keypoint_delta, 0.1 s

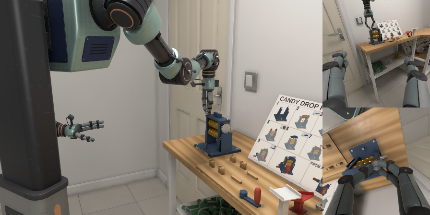R 213 303 1240, 1 100 1, -7 -1 100, 10, tips 0 -15 145, 12 12 146, -12 13 146. L -316 408 1245, 100 2 -9, -10 19 -98, 126, tips 0 75 145, 12 -74 147, -12 -74 147. Base. Camera 1339, 0 23 97, 100 2 0

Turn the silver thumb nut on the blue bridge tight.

R499505499483500498516500501t500500500i500504502m500501501 L500500500501500501501500501 B500500500
